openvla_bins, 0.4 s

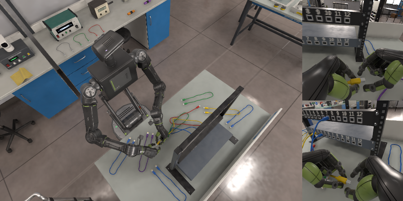R 40 334 1231, 39 -9 91, 83 47 -31, 15, tips 15 26 124, 15 68 126, 6 44 74, -10 40 66, -22 39 60. L 57 313 1243, -30 86 40, -84 -44 32, 1, tips 15 -34 124, 16 -55 125, 7 -45 62, -10 -42 56, -22 -42 51. Base. Camera 1322, -6 -49 -87

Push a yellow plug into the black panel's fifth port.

128 125 127 127 132 134 13 128 134 128 129 120 128 128 128 128 128 128 128 128 128 128 128 128 128 128 128 128 0 128 128 128 128 128 128 128 128 128 128 128 128 128 128 128 128 128 128
